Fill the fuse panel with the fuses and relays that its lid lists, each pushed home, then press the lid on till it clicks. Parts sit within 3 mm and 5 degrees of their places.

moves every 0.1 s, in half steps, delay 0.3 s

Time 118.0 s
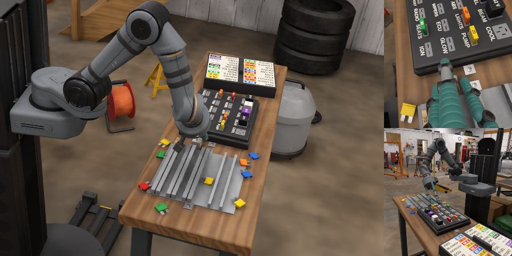C533 R529716577517571568593466513044e488612537

hold
R500500500498500501478
hold
hold
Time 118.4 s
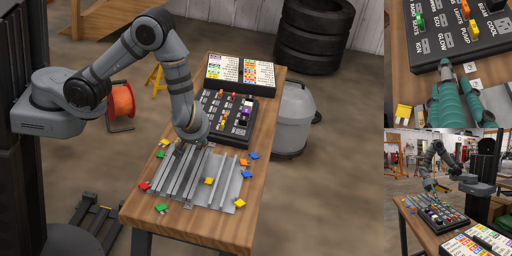C533 R529719577517571569593465512044e490614536

hold
hold
hold
hold
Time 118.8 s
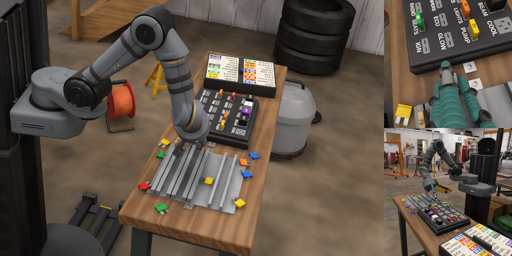C533 R529719577517571568593466512034e490614536

hold
hold
hold
R500482500
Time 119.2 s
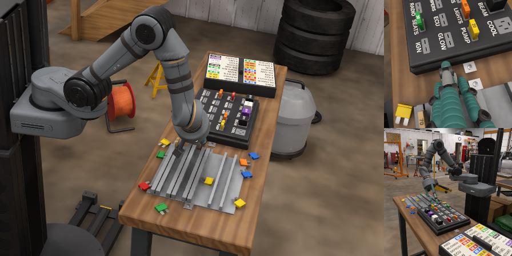C533 R529719577517571568593466512033e490614536

R500464500499498498500
R499456502498486486500
R500456506496470472500
R502468506491454457500
